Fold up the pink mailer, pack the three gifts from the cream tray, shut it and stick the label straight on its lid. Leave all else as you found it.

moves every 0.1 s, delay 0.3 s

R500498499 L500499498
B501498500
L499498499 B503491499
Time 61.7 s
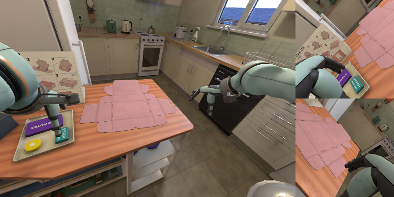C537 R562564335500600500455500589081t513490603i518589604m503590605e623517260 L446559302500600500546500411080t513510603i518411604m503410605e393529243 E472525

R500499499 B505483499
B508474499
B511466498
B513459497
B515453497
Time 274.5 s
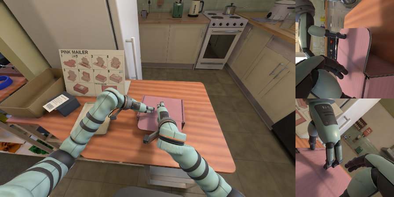C546 R513605326500589545498455589081t513490603i518589604m504590606e568615252 L495609339529578555407510534052t513493605i518428606m503428605e419607277 E509538

Re528463536 Lt509496499
Rt501500500e523460534
Re514471522
R501499500t502500500
hold
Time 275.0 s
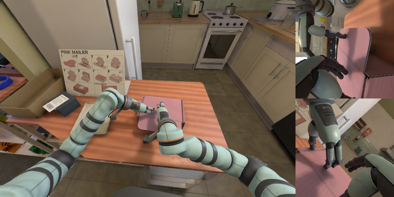C546 R513605325500589545498455589081t514489603i518589604m504590606e584597272 L495609339529578555407510534053t513494604i518428606m503428605e419607277 E509538

hold
Rt501500500
Rt499500500 L501499504t509499501i500496500m500497500
L499489519t510506501i500491500m500491500
L500482532t508514500i500486499m500486500
Rt499500500 L508483538497499498500t499517499i500487499m500486500e519483529
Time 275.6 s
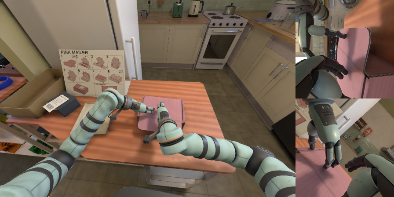C546 R513605326500589545498455589081t514489603i518589604m504590606e586594273 L495609339529578555407511534053t513493604i518428606m503428605e419607277 E509538

L516488535495497498500t493512498
Rt499501500 L520491525492495497500t492506499i500496499
L521494516489493495500t494502500
Rt498501500 L521496511486492494500
L520497510485491494500
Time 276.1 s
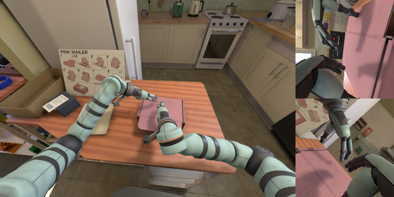C546 R513605325500590544498456590081t514489603i518589604m504590606e586594273 L499603354530581551406514532080t519509604i518412605m503412606e426599289 E509538

L521497510486491494500t499500500
L521497511486492494500
Rt499501500 L521497511486492495500
L521496510486491495500
Rt500502500 L520497510486491494500
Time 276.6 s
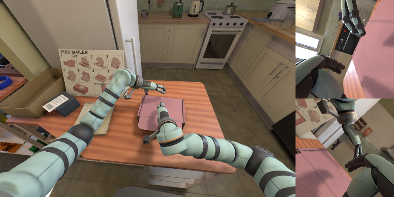C546 R513605325500589545498455589081t512490603i518589604m504590606e585594273 L511602363533589531406531510080t513511603i518411604m503411605e439592297 E509538

L520497510486491494500
Rt501502500 L520497510486492494500
Rt501502500 L519498511486492495500
Rt501502500 L518499510487492495500
Rt501502500 L516501507489493495500
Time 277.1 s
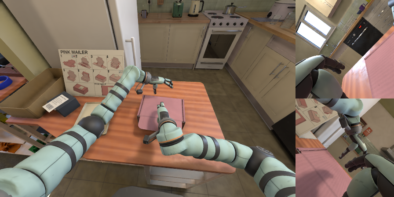C546 R513605325500589545498455589081t512491603i518589604m504590606e585594273 L523601368539591511410540484080t513510603i518411604m503411605e450585302 E509538

L510507504492495497500
L505512501496497499500
L501512498
L499510496
L499506494
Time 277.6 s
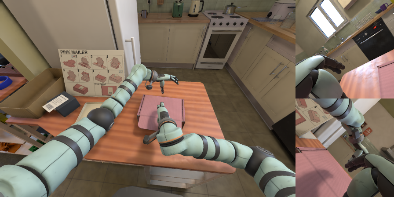C546 R513605325500589545498455589081t513494603i518589604m504590606e585594273 L531603372546589497416542466080t513510603i518411604m503411605e457580304 E509538

L499502494
hold
hold
L499499498
hold
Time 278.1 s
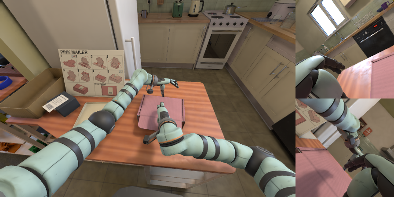C546 R513605325500589545498455589081t513494603i518589604m504590606e585594273 L531608371546589497416542465080t513510603i518411604m503411605e457583302 E509538

hold
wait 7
R500507502504500500500
R501516504508499500500
R502518507506499500500e509495500
R502516509504500500500e505494503 Lt501501500
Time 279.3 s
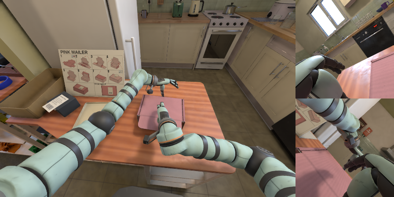C546 R513605325500589545498455589081t513494603i518589604m504590606e585594273 L531608371546589497416542465080t513510603i518411604m503411605e457583302 E509538

R502509507
R500502500500500500500 Lt502501500
R495493484497503501500 Lt504502500
R492484470495505501500
R493481473494505500500 Lt504502499
